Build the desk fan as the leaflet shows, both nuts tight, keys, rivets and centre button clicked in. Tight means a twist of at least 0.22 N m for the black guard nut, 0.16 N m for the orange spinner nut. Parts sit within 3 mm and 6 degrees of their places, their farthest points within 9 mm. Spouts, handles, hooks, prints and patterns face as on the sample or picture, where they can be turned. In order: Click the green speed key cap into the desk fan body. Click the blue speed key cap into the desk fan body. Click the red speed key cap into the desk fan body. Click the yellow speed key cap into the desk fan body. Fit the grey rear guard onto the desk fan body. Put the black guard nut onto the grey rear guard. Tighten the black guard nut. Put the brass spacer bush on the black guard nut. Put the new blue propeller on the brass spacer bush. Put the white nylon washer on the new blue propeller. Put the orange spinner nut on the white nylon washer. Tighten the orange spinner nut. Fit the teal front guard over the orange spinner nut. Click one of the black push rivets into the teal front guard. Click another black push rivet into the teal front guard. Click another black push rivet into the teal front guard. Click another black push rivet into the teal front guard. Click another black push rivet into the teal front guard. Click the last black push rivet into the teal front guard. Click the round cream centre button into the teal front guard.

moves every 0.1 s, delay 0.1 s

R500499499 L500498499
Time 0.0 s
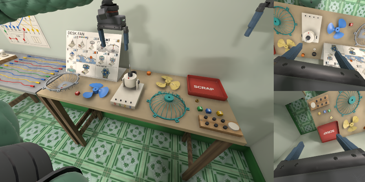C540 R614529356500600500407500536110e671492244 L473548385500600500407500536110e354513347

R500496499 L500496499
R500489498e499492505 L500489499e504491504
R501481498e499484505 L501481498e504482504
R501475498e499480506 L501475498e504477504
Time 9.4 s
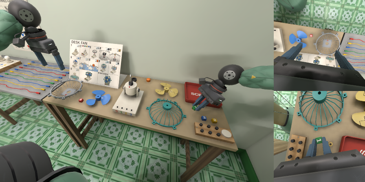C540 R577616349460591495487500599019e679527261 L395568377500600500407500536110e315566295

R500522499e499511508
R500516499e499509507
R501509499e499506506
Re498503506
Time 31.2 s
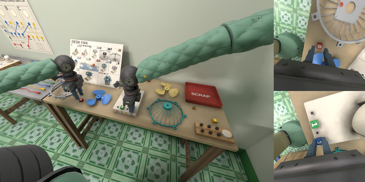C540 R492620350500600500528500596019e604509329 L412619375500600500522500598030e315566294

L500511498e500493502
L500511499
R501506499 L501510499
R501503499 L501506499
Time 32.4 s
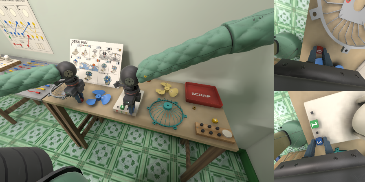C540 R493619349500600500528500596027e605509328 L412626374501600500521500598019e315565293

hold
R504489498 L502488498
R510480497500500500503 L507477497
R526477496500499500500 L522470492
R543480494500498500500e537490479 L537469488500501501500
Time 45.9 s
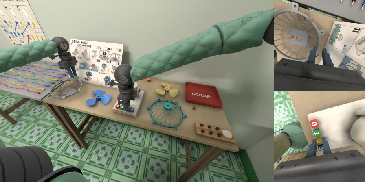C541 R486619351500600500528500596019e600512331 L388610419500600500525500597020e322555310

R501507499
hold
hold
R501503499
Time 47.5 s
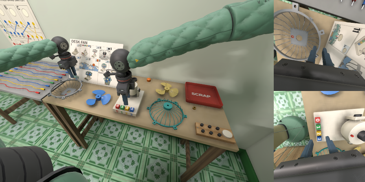C541 R487603351504600500513500599042e600502326 L388610419500600500525500597020e322555310

R509458515501478494500
R514470528501478494500e497493498
R519482538501477494500
R522491543502477494500
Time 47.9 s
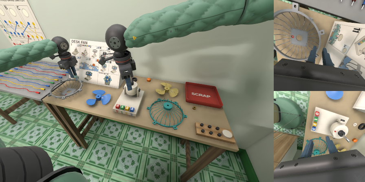C540 R491583359514599504474500597042e601495323 L388610419500600500525500597020e322555311

R523496545503477494500
R523497547504476495500e502510504
R522497547504476495500e502509504
R522497547505476495500e503511504
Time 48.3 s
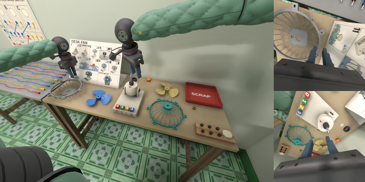C541 R500580379519597513442500581042e604498323 L388610419500600500525500597020e322555310

R522497547506476496500e505513504
R521497547506477496500e506514504
R522496548506476497500e507515504
R521497546506476498500e508517504
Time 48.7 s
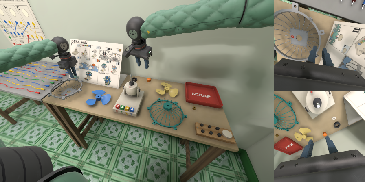C541 R510580400518595527416500555042e608501323 L388610419500600500525500597020e322555310

R520498546506478498500
R519502544505484498500
R518509540503491499500
R513523529
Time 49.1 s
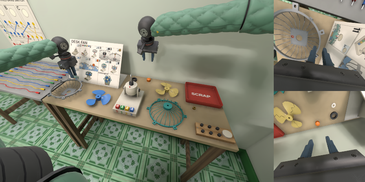C541 R519580421511592538404501527042e612507324 L387610419500600500525500597020e321555310

R508535517
R504544506
R502547501
R500547498e492527511
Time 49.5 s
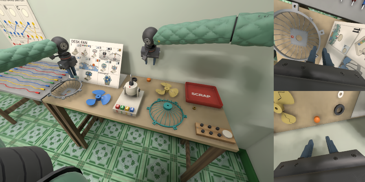C541 R523595430510592539403501524042e612518327 L387610418500600500525500597020e321555310

R500546498
R500534499
R500524499
R500511498
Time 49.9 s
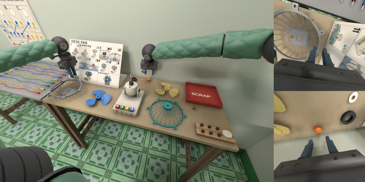C541 R523614430510591539403501524042e611527330 L387610418500600500525500597020e321555310

R501503498
hold
hold
hold
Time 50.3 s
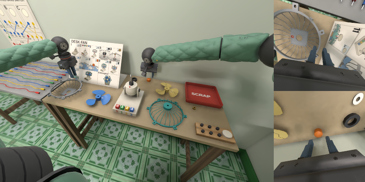C541 R523617430510591539403500524042e611529331 L387610418500600500525500597020e321555310

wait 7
R501502498500501500500
R501507498500502500500
R501510498500503500500
R500511498501503500500
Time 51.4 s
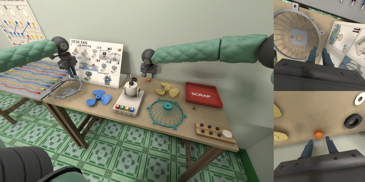C541 R523619430511591539403501525042e611530331 L387610418500600500525500597020e321555310

R500511498501502501500
R500510498
R501506499
R501503499
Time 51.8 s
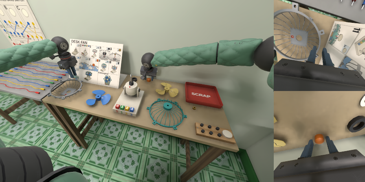C541 R523625430511591539404500528042e610533332 L387610418500600500525500597020e321555310

hold
R500499498
R500499498500500500460
R500499499500500500460
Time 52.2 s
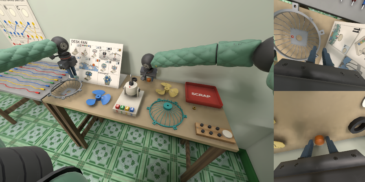C541 R523626430511591539404500528042e610533332 L387610418500600500525500597020e321555310

R501498499500500500460
R501498499500500500469
hold
hold
hold
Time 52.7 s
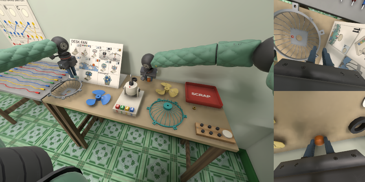C541 R523626430511591539404500528030e610534332 L387610418500600500525500597020e321555310

hold
R499491495
R497486490
R494492484
R493501480
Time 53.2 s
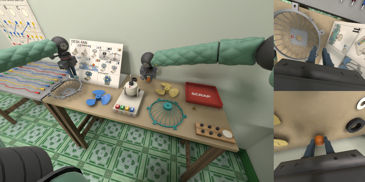C541 R522623427511591539404500528030e611532331 L387610418500600500525500597020e321555310

R495506485
R498506493
R500504498
hold
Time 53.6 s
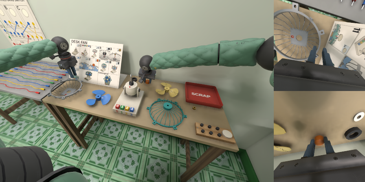C541 R520626422511591539404500528030e611532331 L387610419500600500525500597020e321555310

hold
hold
R501498498500500500512
hold
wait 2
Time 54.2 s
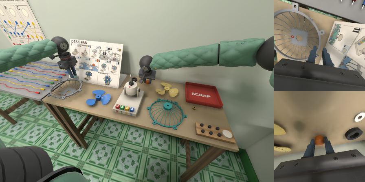C541 R520626422511591539404500528030e611532331 L387610418500600500525500597020e321555310

hold
hold
R500494499
R500484499498500500500
R500479498491500502500
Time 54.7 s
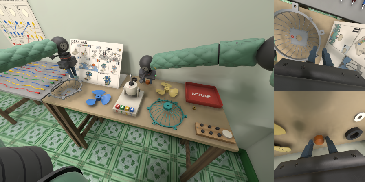C541 R520625422511591539404500528042e611532331 L387610418500600500525500597020e321555310

R500480497482500505500
R501484497477500507500
R500485498476500508500
R500489498481500506500
